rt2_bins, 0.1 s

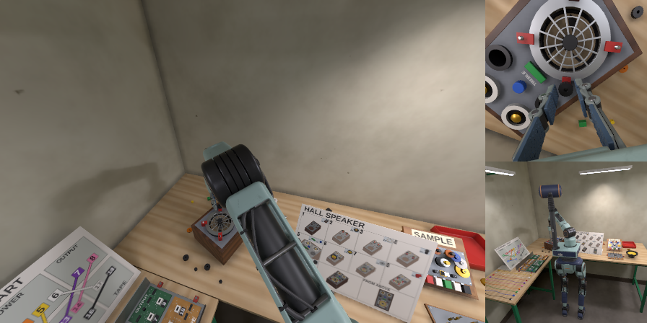R 482 420 955, 0 1 -100, -69 72 0, 33. Base. Head 17 35. Camera 5 160 1575, 79 23 -57, 29 -96 0

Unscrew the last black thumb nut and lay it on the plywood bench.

0 128 128 128 128 128 128 231 128 128 128 128 128
